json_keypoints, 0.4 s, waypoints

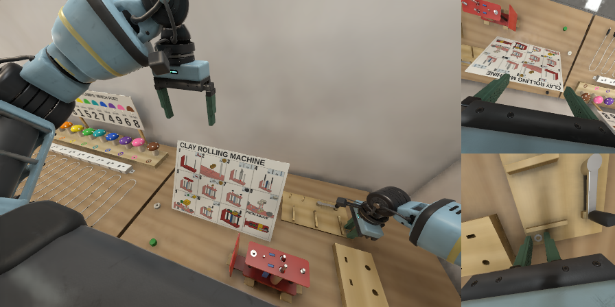R 507 -321 20, 1 1 -100, 100 2 1, 24. L 440 235 435, 0 0 -100, 0 100 0, 110. Base. Camera 135 26 617, 72 24 -65, 31 -95 0
{"right": {"points": [505.8, -322.1, 140.2, 485.0, -321.6, 20.0, 528.8, -320.6, 20.4]}, "left": {"points": [440.2, 235.4, 554.6, 440.0, 300.2, 434.4, 440.1, 170.2, 434.7]}, "base": [0.0, 0.0, 0.000]}

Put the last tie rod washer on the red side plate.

{"right": {"points": [505.7, -322.1, 140.1, 493.5, -321.4, 20.0, 520.3, -320.8, 20.3]}, "base": [-0.2, 0.2, 0.000]}
